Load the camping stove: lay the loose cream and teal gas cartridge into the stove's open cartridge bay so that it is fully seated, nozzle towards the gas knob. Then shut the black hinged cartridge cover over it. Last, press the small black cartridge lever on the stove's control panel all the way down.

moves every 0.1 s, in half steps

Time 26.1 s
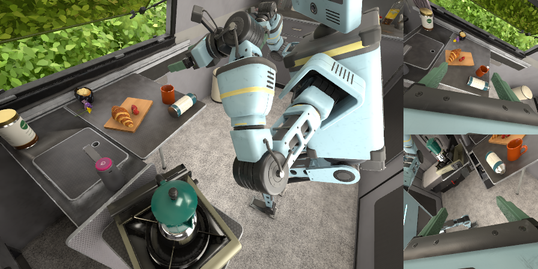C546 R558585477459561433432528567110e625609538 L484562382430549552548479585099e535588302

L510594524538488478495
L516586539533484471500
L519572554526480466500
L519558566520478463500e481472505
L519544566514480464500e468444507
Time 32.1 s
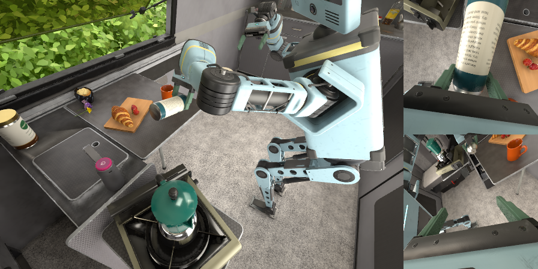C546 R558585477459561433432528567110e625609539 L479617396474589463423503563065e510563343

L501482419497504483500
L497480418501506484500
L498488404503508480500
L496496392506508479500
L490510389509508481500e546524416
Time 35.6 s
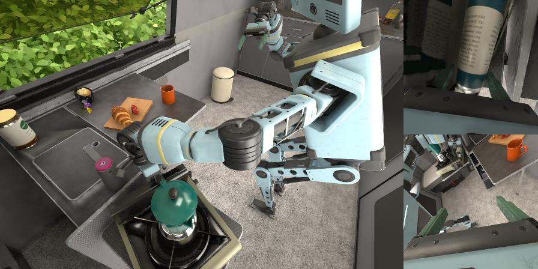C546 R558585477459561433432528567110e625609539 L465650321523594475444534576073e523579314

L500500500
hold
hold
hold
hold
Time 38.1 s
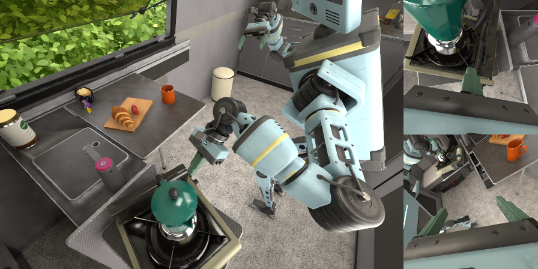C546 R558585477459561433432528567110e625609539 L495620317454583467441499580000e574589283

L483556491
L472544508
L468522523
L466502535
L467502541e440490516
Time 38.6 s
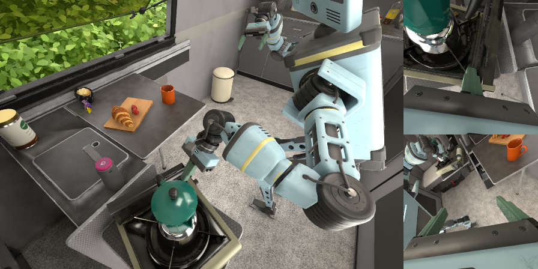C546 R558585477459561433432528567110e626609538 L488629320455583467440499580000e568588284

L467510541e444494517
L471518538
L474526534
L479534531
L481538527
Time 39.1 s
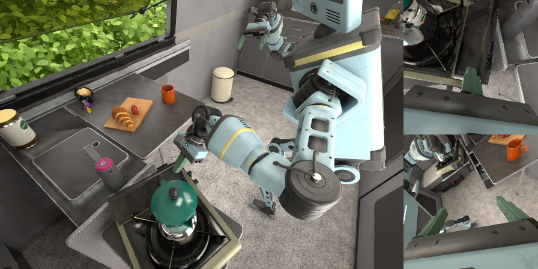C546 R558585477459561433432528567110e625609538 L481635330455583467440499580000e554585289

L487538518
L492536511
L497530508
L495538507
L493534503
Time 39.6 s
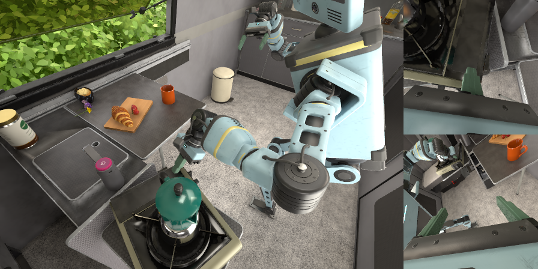C546 R559584477459561432432528567110e625609538 L480642333454583467440499580000e549583291

hold
hold
L500502498500500500510
L502502498500500500505
hold
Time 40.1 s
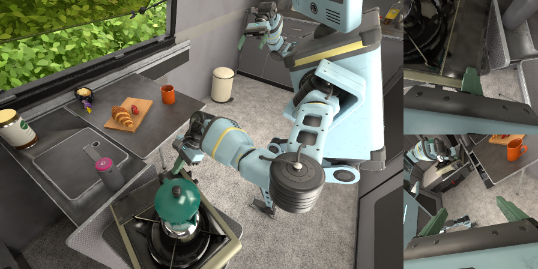C546 R558585477459561433432528567110e625609538 L479644334454583467440499580000e549583291

hold
hold
L516486499498500498500
L537470498499498494500
L558466495500498486500
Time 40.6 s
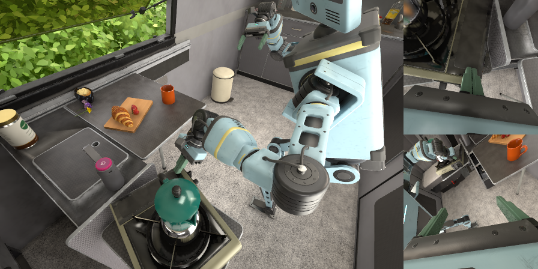C546 R558585477459561433432528567110e625609538 L482641333456583467440500580000e551583290

L575476490502498474500
L578496485503498468500e533508487
L570514483501498470500e528512489
L545534487501500480500
L517548493
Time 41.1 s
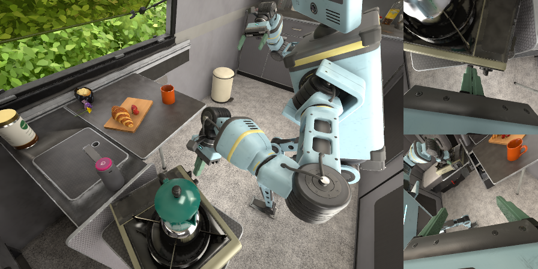C546 R558585477459561433432528567110e625609539 L500641330476592468441513580000e559585287

L503548496
L500540498
L500534500
L500532500
L500532500
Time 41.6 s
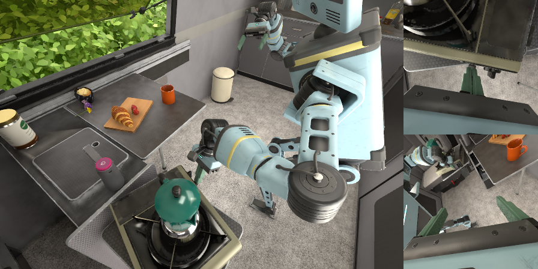C546 R558585477459561433432528567110e625609538 L500652329477592468441513579000e558584287

L500532500
L500530500e491506507
L502528500
L502518500
hold
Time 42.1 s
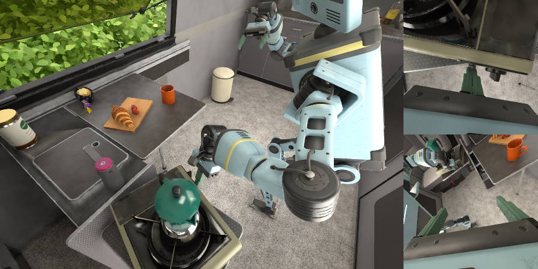C546 R558585477459561433432528567110e625609538 L500658330476592468441513579000e556585288

R498502500
hold
L502506500
L507484505
L514458512500500498527
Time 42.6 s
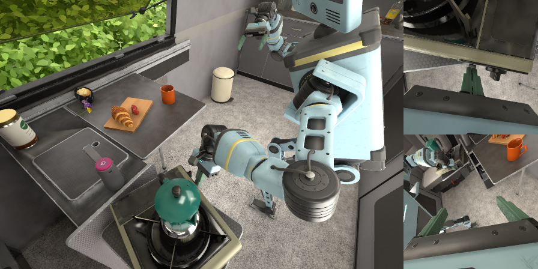C546 R558585477459561433432528567110e625609538 L501657330477592468441513580000e556585288

L518432525
L520418540500500498540e489502506
L517416556500500498540e469502513
L514422563500498500540
L511436555500498500540
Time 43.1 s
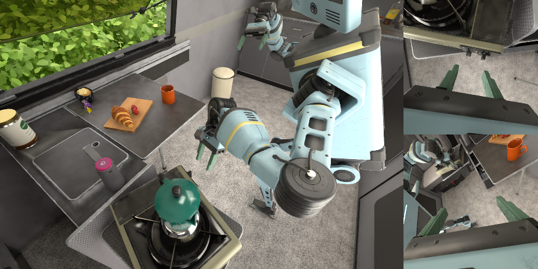C546 R558585477459561433432528567110e625609538 L506636341477592468441513579060e551584290

L509454542500500500540
L504476523500500500536
hold
hold
hold
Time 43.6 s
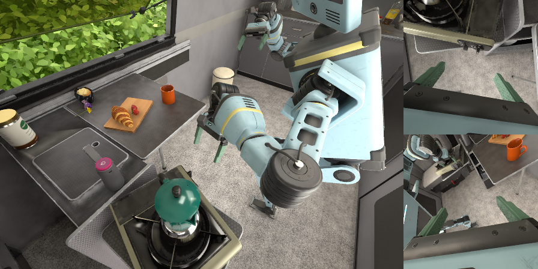C546 R558585477459561433432528567110e625609538 L507630347477592467440513579110e546582293

hold
hold
hold
L498502498
hold
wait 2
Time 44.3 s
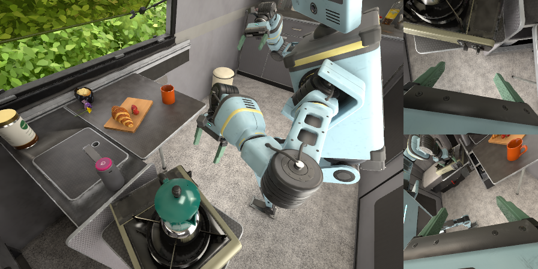C546 R558585477459561433432528567110e625609539 L507630347477592467440513579110e546582293

hold
hold
hold
hold
hold
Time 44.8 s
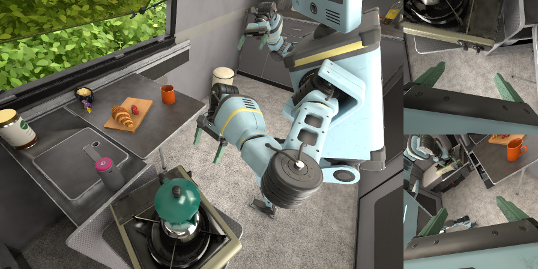C546 R558585477459561433432528567110e625609538 L507630347477592467440513579110e546582293

done
